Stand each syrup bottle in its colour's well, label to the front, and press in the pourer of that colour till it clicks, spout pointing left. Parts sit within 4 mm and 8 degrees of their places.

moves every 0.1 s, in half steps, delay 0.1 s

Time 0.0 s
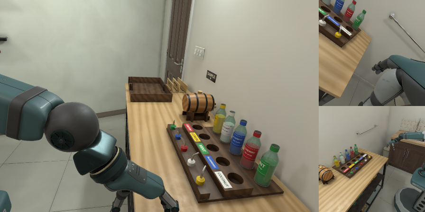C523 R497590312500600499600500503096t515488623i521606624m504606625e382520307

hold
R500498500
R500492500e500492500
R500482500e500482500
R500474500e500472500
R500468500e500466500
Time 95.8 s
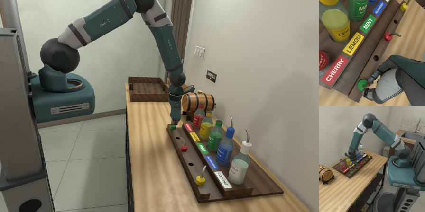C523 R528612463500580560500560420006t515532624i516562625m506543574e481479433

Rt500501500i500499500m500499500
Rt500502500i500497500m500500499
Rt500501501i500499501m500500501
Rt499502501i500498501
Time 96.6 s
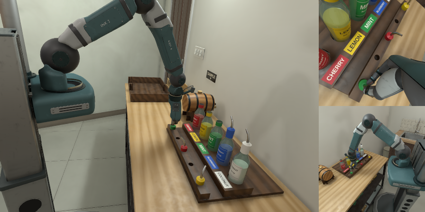C523 R528612463500580560500560420000t515536625i516557626m506543574e481479434

Rt501508498i501493497m500500498
Rt501513496i501490495m500500497
Rt502515495i501494496m500500497
Rm500500497
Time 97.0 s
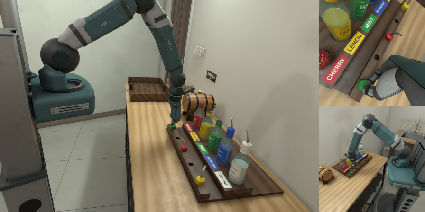C523 R528612463500580560500560420000t515536625i516554626m506543571e481479434

Rt502511496i502491496m500500497
Rt501509497m500500497
hold
Rm500500497
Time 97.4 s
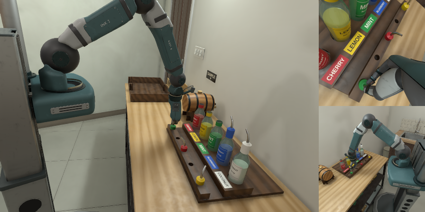C523 R528612463500580560500560420000t515538624i517556625m506544568e481479434

R500498500
R500484500m500500497
R501466498500498500500
R505452491500486500500
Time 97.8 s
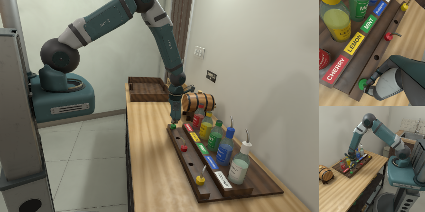C523 R528610463500580560500560420000t515538624i517556625m506544565e481478433

R511446483500472500500m500501498
R522446472500448500500t502508498i501491497
R530446462500424500500
R534446455500412500500
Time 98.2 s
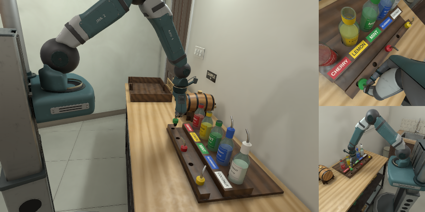C523 R530599459483580558522560423000t515538624i517556625m506545563e477472429

R534446455500408500500i501490497
R535448460500406500500t501510497i501489496
R535450464500404500500
R538452468500402500500
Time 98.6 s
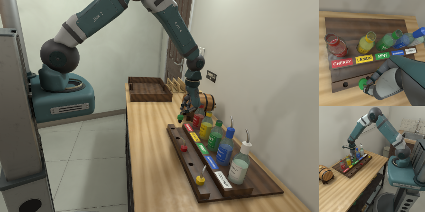C523 R536588449452580536564560452000t515538624i516556626m506545563e478470422

R539452472500402500500
R542452474500400500500
R545454477500398500500
R549458478500398500500
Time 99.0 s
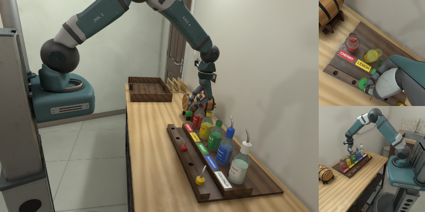C523 R544578441440580496580560506000t515538624i516555625m506545563e480472419

R550460481500400500500
R547466484500400500500
R545472483500398500500
R548480480500400500500
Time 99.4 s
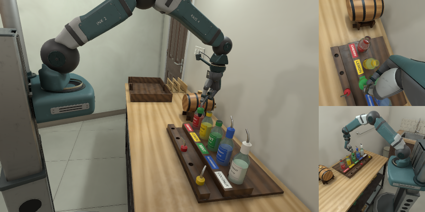C523 R554571437454580461561560551000t515538624i516555625m506545563e484476420

R554486476500402500500
R555494474500406500500
R551500475500416500500
R537504482500438500500
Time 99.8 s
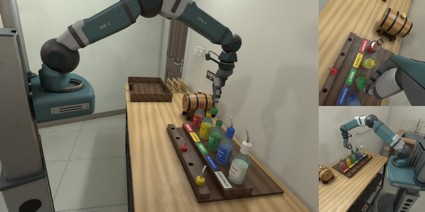C523 R567568431494580440508560580000t515538624i516555625m506545563e488482420

R522502487500460500500
R511500494500480500500
hold
hold
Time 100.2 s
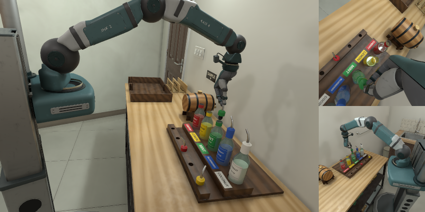C523 R572568428509580441487560579000t515538624i516555625m506545563e491486419

hold
R497506497
R493514495
R493522495
R498524499
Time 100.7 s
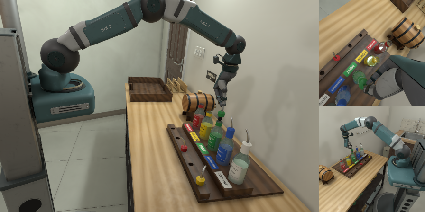C523 R572570428509580441488560579000t515538624i516555625m506545563e491486419

R502524501
R503522503
R501516503
R500510500t501508497i501493497
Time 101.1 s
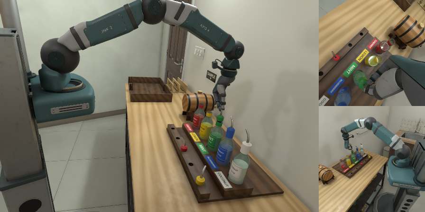C523 R572575428509580441488560579000t515538624i516555625m506545563e492487419

R500504500t500503499i500498499
Rt500499500i500501500
Rt500497500i500503500
Rt500495500i499504500
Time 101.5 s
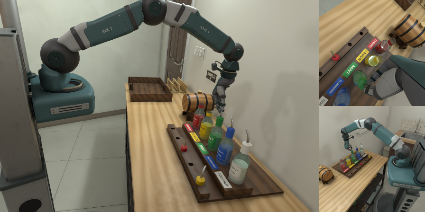C523 R572576428509580441488560579000t515537624i516557625m506545563e492488419

Rt500491500i499508500m500499505
Rt500494500i499506500m500499504
Rm500499508
hold
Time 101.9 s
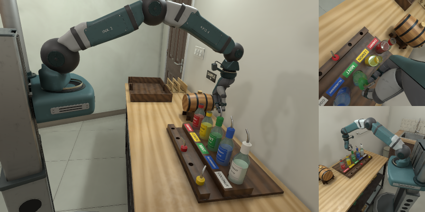C523 R572576428509580441488560579009t515529624i515564625m507544566e492488419

Rm500501504
R500500500500502500500m500500502
R500500500502512494500m500500502
R501500498502524488500m500500502
